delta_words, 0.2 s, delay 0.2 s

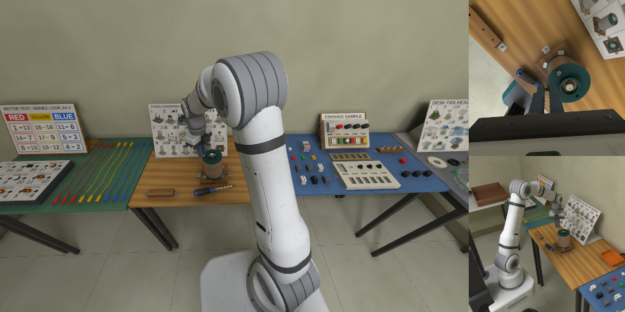R -143 518 533, 0 100 0, 52 1 85, 8. Base. Camera 710, 0 71 71, 100 0 0

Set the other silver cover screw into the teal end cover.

R right 65 down 6 away 29 ccw 30 close 8 B500500500
